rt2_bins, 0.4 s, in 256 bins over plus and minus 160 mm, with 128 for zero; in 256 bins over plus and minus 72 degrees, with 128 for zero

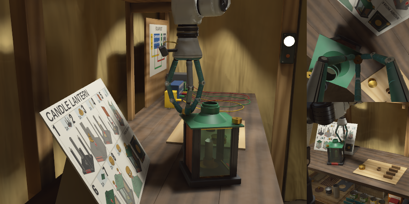R 608 50 183, 0 0 -100, 28 -96 0, 19, tips 0 -15 199, 14 8 199, -14 8 199. Camera 513 933 402, 21 -95 -22, -98 -21 0

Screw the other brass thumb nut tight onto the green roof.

0 128 128 128 128 128 113 220 128 119 130 140 133 131 117 135 132
